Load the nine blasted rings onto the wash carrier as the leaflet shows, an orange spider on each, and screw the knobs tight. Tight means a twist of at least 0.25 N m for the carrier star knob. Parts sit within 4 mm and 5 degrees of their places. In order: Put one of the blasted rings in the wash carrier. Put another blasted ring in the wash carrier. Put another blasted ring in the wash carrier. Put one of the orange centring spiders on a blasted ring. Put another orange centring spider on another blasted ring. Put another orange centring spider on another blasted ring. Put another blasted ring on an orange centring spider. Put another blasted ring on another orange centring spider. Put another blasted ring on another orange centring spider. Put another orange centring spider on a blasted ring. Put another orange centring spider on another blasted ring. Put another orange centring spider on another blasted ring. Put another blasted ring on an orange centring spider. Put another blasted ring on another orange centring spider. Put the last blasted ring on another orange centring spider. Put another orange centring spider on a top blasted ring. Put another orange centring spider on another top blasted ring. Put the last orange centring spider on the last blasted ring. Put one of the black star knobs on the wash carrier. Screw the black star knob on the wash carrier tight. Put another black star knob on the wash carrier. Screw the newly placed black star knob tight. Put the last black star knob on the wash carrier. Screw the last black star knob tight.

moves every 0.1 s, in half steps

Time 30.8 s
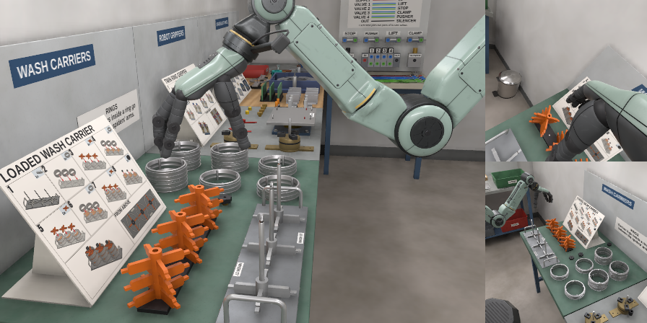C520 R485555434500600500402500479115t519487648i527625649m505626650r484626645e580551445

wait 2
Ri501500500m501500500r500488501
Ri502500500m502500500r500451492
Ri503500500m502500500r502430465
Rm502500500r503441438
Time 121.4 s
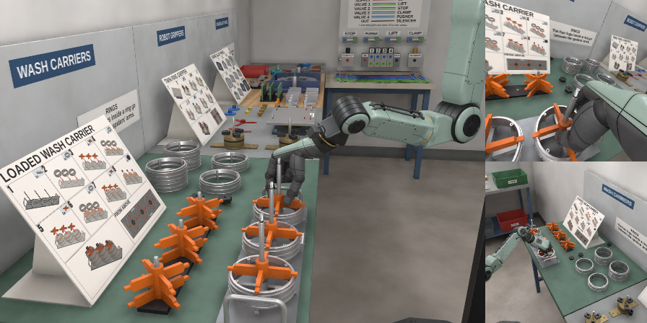C520 R523611501473594477435500576022t520528649i520584650m508554580r487549573e639573528

R500490500m500498507r500499506
R500478500m500500503r500500504
R500474500t499500500m500500503
R500478500
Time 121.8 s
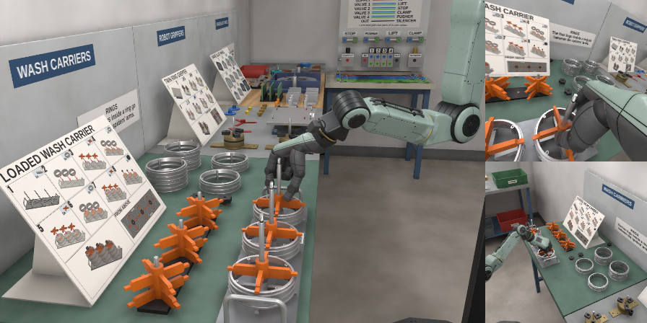C520 R523607501473594477435500576022t520527649i520585650m508552587r487548579e638573527

R500486500m500500503r500500501
hold
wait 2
Rt500498501i500503501m499500502
Rt500488502i502514502m499499515
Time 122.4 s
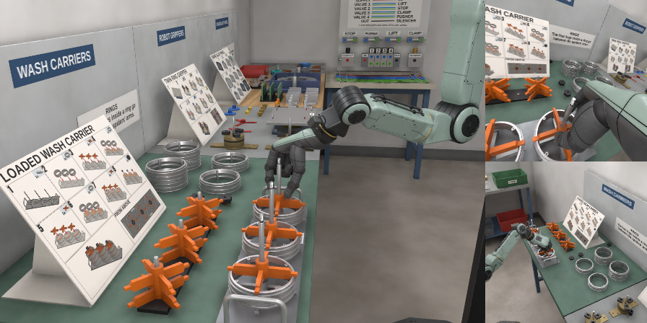C520 R523605501473594477435500576023t519527649i520586650m508552590r487548580e638573527

Rt500474502i505526502m498518543
Rt501470499i509533498m497556555
Rt501472497i507522498m501570541
Ri506514497m502547516
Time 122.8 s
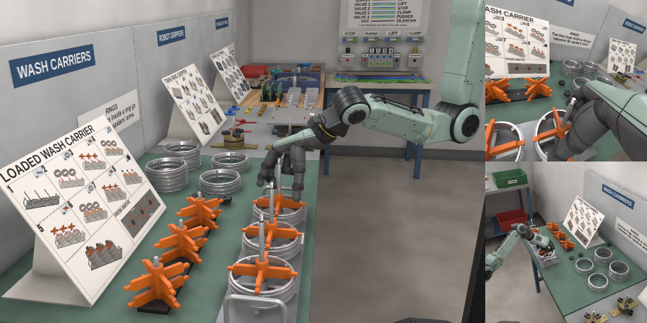C520 R523605501473594477435500576095t520495649i528620650m506600649r487548580e638573527

Rm503525501
Rm501510499
Rt500503501i501501500m500501500
R500492500t500508501i501498500m500492500
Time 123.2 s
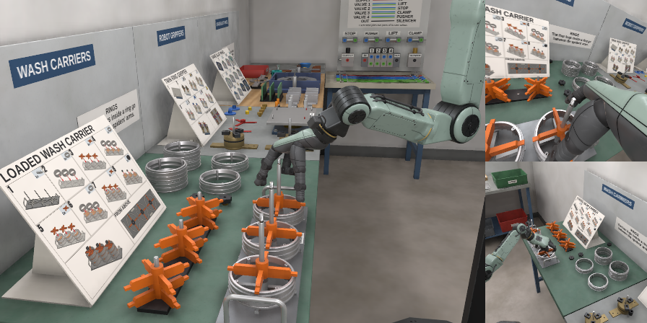C520 R523605501473594477435500576115t520487648i530622650m508624650r487548580e638573527

R500478500t500511501i500494500m500488500
R500452500t499512500i500491500m500488500
R500426500t499511500i500491499m500489500
R497408502t500510500i500491499m500489500
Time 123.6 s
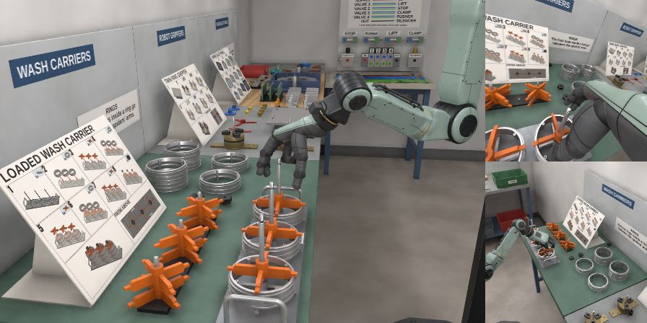C520 R523595501473593477435500576089t519502649i531612650m508609650r487548580e635573526

R493402508503500500500t500510500i500490500m500489500
R485416524507500500500t500511500i500490500m500489500
R473442543513500498500t500511500i500489500m500489500
R461474562519498498500t500510500i500489500m500489500
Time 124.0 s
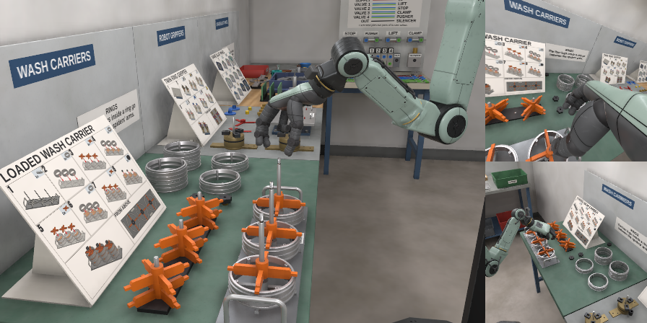C520 R520577507473595482435496576063t519515649i530599650m508595650r487548580e626572523

R454506575522498499500t500509500i500489500m500489500
R451530582524498499500t500509500i500489500m500495500
R453546581524498499500t500509500i500490500m500495500
R457556575523498500500t500503500i500495500m500496500
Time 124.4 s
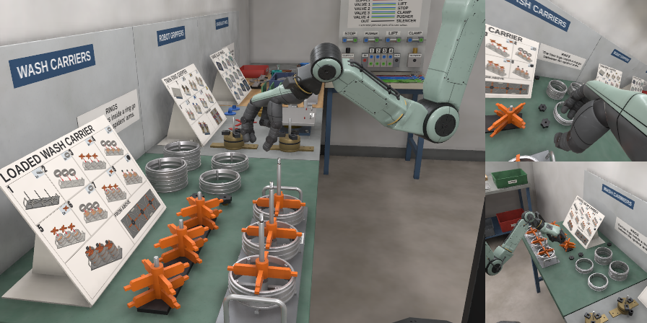C520 R510582524475597497434485573040t519526649i531585650m508585650r487548580e622571524

R457564573521498502500t500503500i500496500
R459570569521500502500i500499500m500499500
R461574565521500502500t500507499i500496499m500498499r500500498
R465574559520498503500t500502500i500499500m501500500r500500501
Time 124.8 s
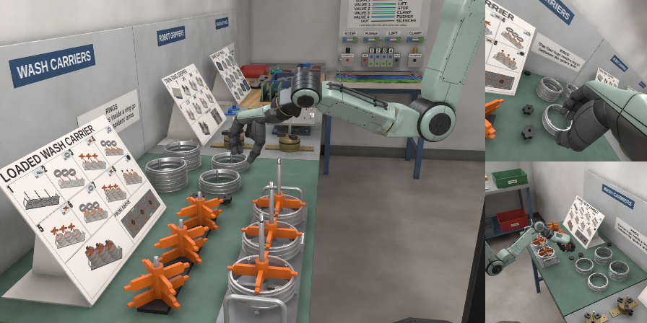C520 R501597540476596512433474569033t519530649i531582650m508582650r487548579e621571526

R467574555517498502500m500501500r500500501
R474570545514498502500m500501500r500500501
R481560532511498502500i500501500
R492546519507500502500
